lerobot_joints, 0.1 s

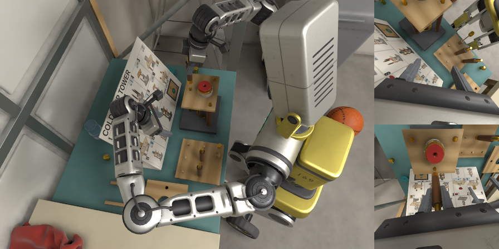R joints 109 28 -74 99 -79 99 -140, 428 -56 317, 21 15 -96, -56 83 1, 21. L joints 105 47 -94 94 -52 89 -74, 414 144 227, -25 -39 -88, -84 55 0, 76. Torso joints 284. Base. Camera 112 405 971, 28 -36 -89, -85 -53 -5
{"right_j1.pos": 108.6, "right_j2.pos": 27.8, "right_j3.pos": -74.2, "right_j4.pos": 98.7, "right_j5.pos": -78.8, "right_j6.pos": 99.1, "right_j7.pos": -139.7, "right_grip.pos": 19, "left_j1.pos": 105.3, "left_j2.pos": 46.6, "left_j3.pos": -93.7, "left_j4.pos": 94.4, "left_j5.pos": -52.2, "left_j6.pos": 88.9, "left_j7.pos": -73.6, "left_grip.pos": 69, "t1.pos": 284.3, "forward.pos": 0.0, "left.pos": 0.0, "turn_left.pos": 0.0}

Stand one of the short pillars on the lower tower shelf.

{"right_j1.pos": 107.7, "right_j2.pos": 28.3, "right_j3.pos": -74.7, "right_j4.pos": 100.2, "right_j5.pos": -79.9, "right_j6.pos": 98.1, "right_j7.pos": -139.2, "right_grip.pos": 0, "left_j1.pos": 105.3, "left_j2.pos": 46.6, "left_j3.pos": -93.7, "left_j4.pos": 94.4, "left_j5.pos": -52.2, "left_j6.pos": 88.9, "left_j7.pos": -73.6, "left_grip.pos": 69, "t1.pos": 284.4, "forward.pos": -0.2, "left.pos": 0.0, "turn_left.pos": 0.0}
